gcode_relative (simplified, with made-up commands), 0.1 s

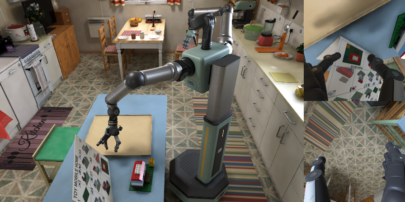R 528 -389 395, 0 0 -100, 0 100 0, 126, tips 0 -75 145, 23 74 147, 0 74 147, -23 74 147. L 160 750 101, -34 41 -84, -92 -32 22, 59, tips 0 39 145, 23 -103 129, 0 -38 147, -23 -99 132. Base. Camera -769 1164 1112, 64 -52 -56, -65 -76 -3

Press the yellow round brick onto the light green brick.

T2 G91 G1 X9.2 Y16.1 Z-2.3 A1.9 B1.2 C1.4 S60.1
